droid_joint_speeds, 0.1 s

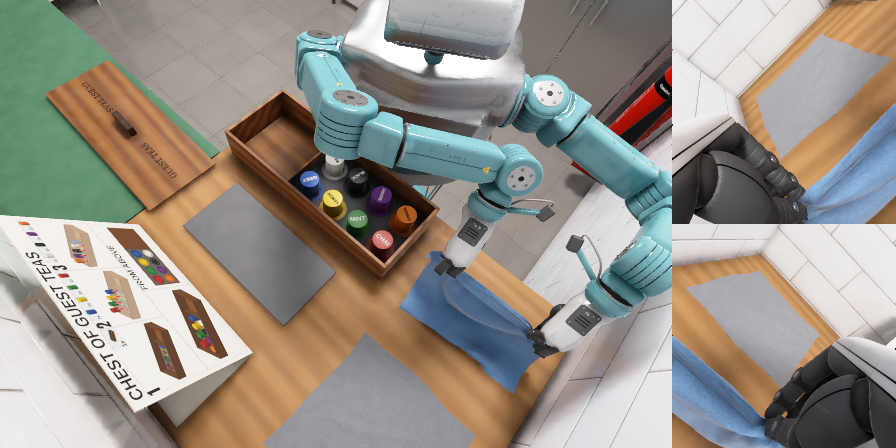R joints 129 -18 -93 78 82 -102 116, 473 130 153, 0 0 -100, 91 -41 0, 0, tips 15 44 122, 21 55 124, 3 52 123. L joints 87 64 -51 106 82 -78 10, 565 302 139, 1 0 -100, -88 47 0, 0, tips 14 -38 125, 22 -49 125, 4 -47 124. Torso joints 173. Base. Camera 775 -49 844, -43 -8 -90, -25 97 3

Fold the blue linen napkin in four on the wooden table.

[-0.09, -0.13, -0.04, 0.07, -0.03, -0.01, 0.21, 1.00, 0.000, 0.000, 0.000, 0.000, 0.000, 0.000, 0.000, 0.000, 0.000, -0.22, 0.26, 0.02, 0.23, 0.03, 0.21, 0.00, 1.00, 0.000, 0.000, 0.000, 0.000, 0.000, 0.000, 0.000, 0.000, 0.000, 0.000, 0.000, 0.000, 0.00]
